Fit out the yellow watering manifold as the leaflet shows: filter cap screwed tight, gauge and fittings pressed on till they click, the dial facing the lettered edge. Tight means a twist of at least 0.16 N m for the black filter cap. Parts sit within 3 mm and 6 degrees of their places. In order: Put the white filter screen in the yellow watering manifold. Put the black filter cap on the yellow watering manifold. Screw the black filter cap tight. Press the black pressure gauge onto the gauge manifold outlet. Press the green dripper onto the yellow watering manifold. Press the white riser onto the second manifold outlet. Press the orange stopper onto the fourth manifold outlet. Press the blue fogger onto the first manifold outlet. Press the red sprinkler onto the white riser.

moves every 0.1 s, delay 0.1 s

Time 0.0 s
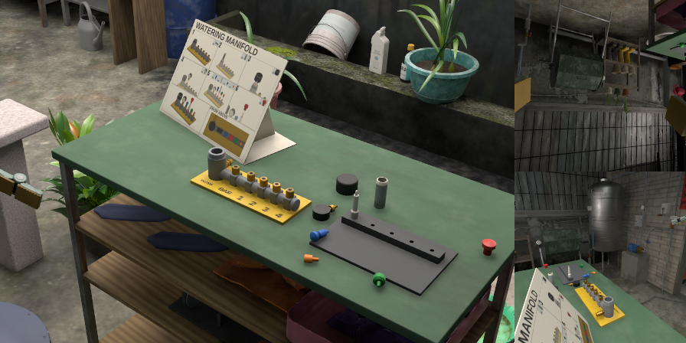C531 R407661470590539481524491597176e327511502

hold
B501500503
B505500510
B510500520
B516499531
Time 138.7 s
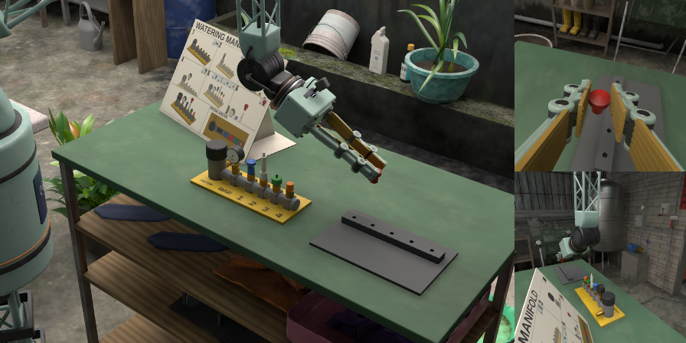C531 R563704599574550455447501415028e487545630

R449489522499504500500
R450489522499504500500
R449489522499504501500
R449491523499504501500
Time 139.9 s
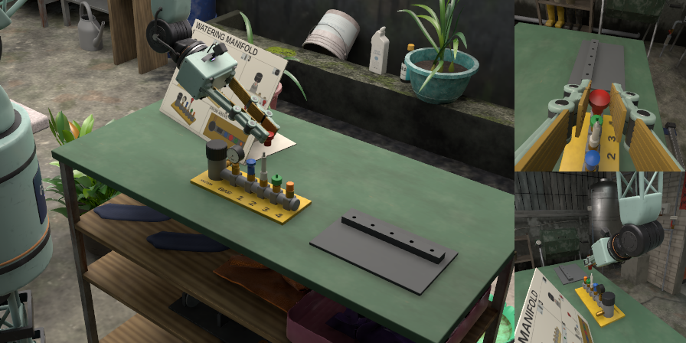C531 R504695625569549447438501421028e451535673

hold
hold
R500500500
hold
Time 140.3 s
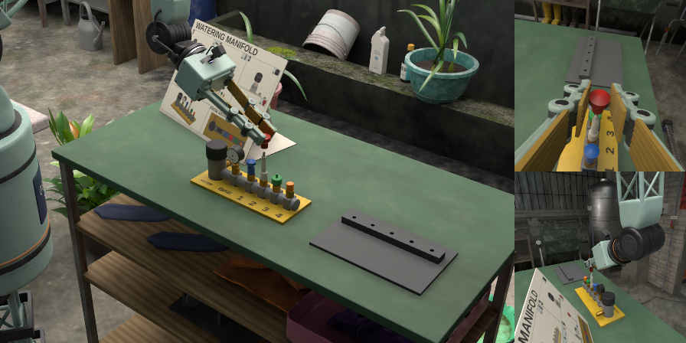C531 R503697625567550445437500422028e450537676

R499503500
R500506500500500501500
R500507500
R500506500
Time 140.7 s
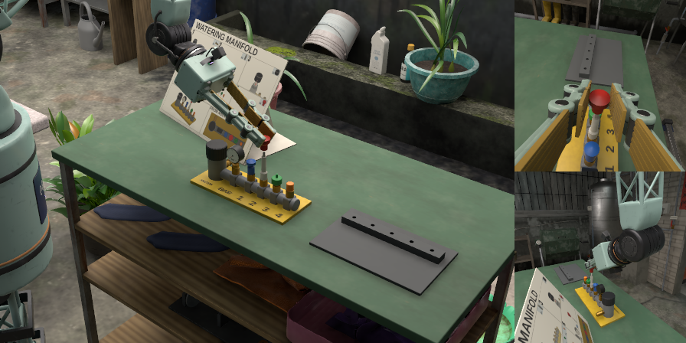C531 R503698625567550445437500422028e451538676

R500506500
R500506500
R500504500
R500503500
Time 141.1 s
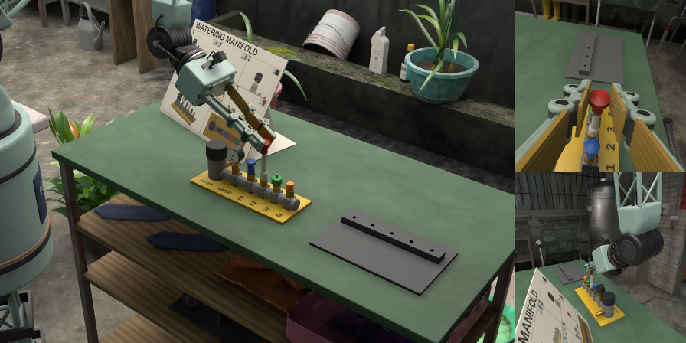C531 R503701625567550445437499422028e452540677

hold
hold
hold
R500501500
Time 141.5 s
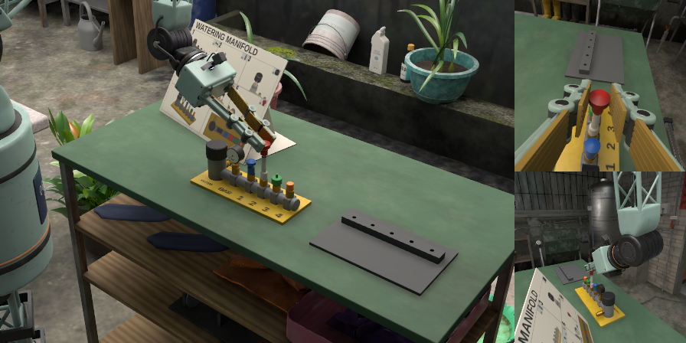C531 R503702625567551445437499422028e452541677

R500503500
R500504500
R500505500
R501505499
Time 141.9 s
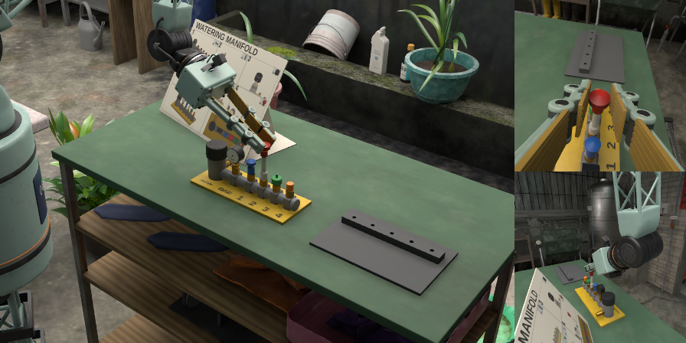C531 R503703625567551445437499422028e453542677

R501505499
R501507499
R502507499
R502507499
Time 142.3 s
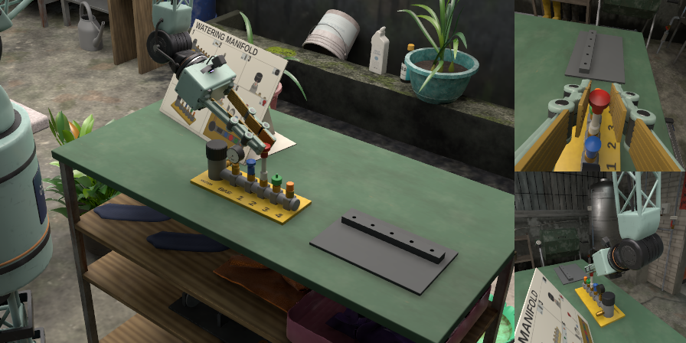C531 R503703625567550445437500422028e453543678

hold
R501503499
R500500500
R500499500
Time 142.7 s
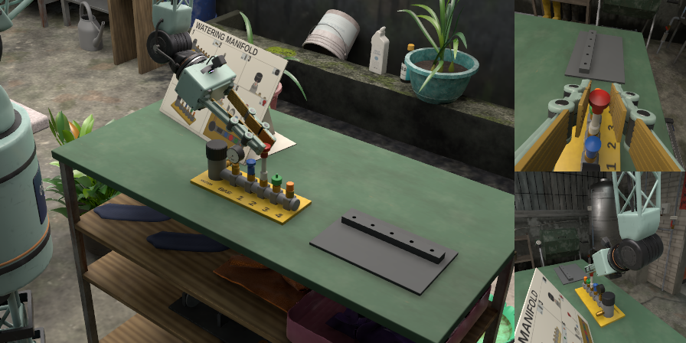C531 R503703625567550445437499422028e453544678

R500498500
hold
hold
R500498500500500500514
hold
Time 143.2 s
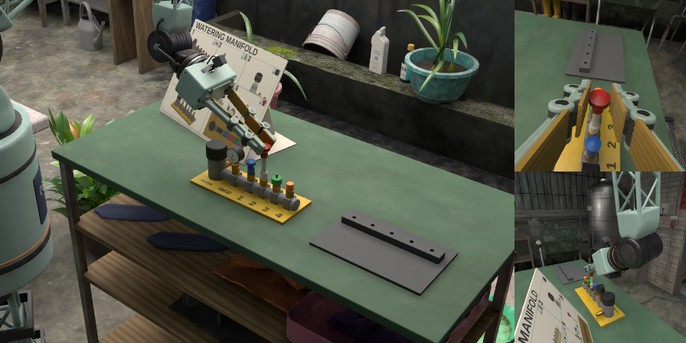C531 R503703625567551445437499422028e453543678

hold
hold
hold
hold
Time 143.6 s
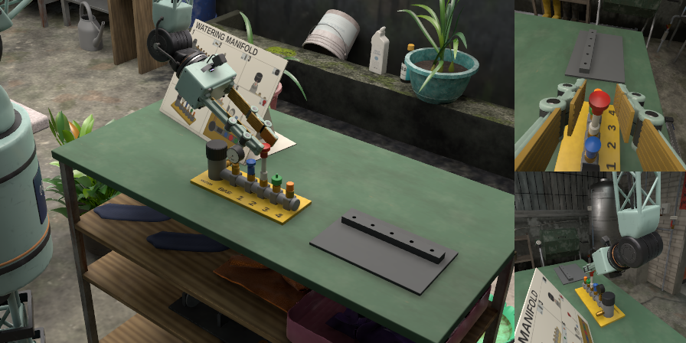C531 R503703625567551446437500422042e453542677

R498497502
R495490504
R490481508500500500540
R485472512500500500540
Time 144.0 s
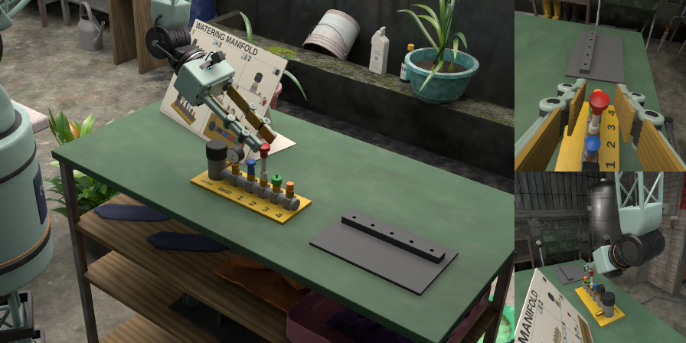C531 R502700626567551446437499422042e451540678

R482467515500500500540
R480465516500501500540
R480467516500501500540
R481469516499501500540
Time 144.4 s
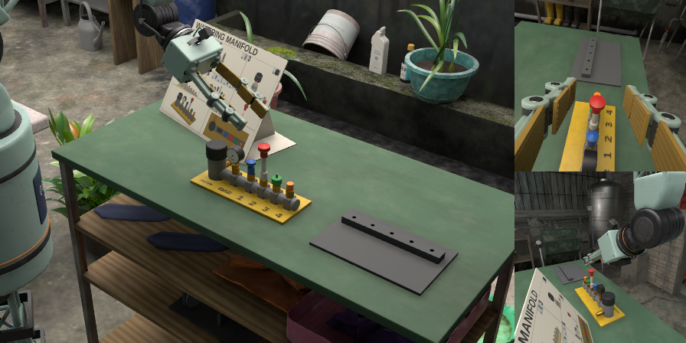C531 R494687632567551446437500422077e439527677

R485475513499501500536
R489483510
R494491505
hold
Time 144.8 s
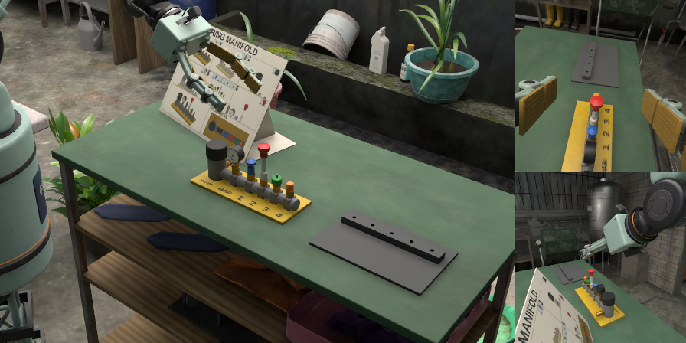C531 R488677637567551446437500422120e427517676

hold
hold
hold
hold
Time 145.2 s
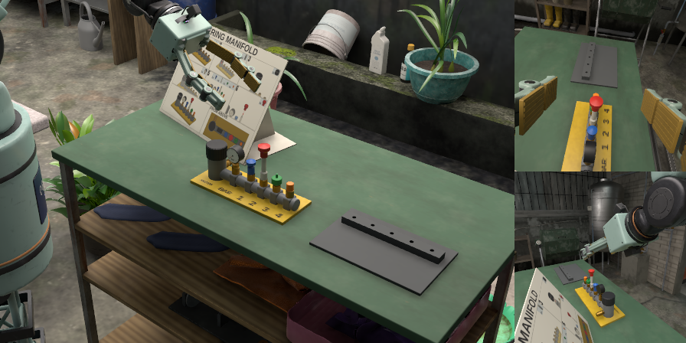C531 R488677637567551445437500423120e426516676

hold
hold
hold
hold
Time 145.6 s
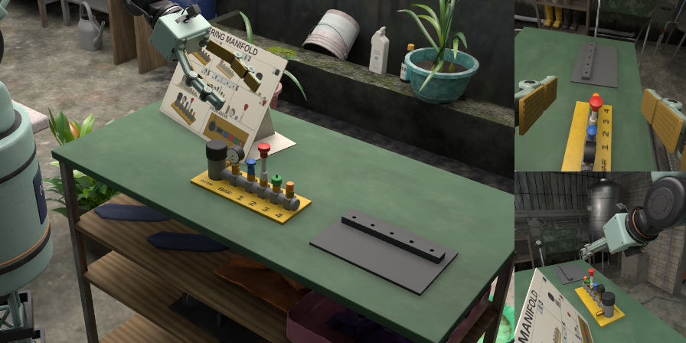C531 R488677637567551445437500423120e426516676

hold
hold
hold
hold
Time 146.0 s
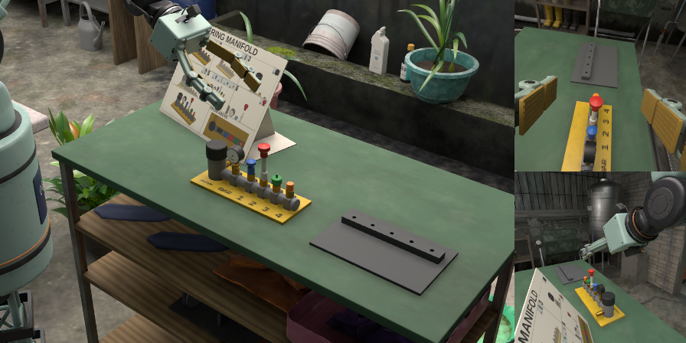C531 R488677637567551445437500423120e426516676

done
